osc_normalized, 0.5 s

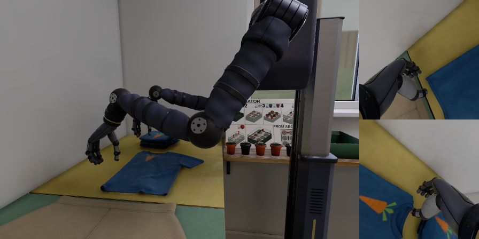R 605 -194 917, -16 0 -99, 99 1 -16, 46, tips 15 16 125, 21 77 126, 4 78 125, -13 78 121, -27 80 109. L 600 174 919, -16 0 -99, -99 -2 16, 47, tips 15 -16 124, 21 -78 126, 4 -78 125, -13 -78 121, -28 -80 109. Base. Camera 203 848 1183, 19 -97 -17, -98 -19 -2

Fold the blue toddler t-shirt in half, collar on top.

[-0.301, -0.007, 0.144, 0.004, -0.146, -0.004, 0.03, 0.000, 0.000, 0.000, 0.000, 0.000, 0.000, 0.000, 0.000, 0.000, 0.000, 0.000, 0.000, 0.000, 0.000, 0.000, -0.302, -0.001, 0.142, -0.001, -0.143, 0.003, 0.02, 0.000, 0.000, 0.000, 0.000, 0.000, 0.000, 0.000, 0.000, 0.000, 0.000, 0.000, 0.000, 0.000, 0.000, 0.000, 0.000, 0.000, 0.000]
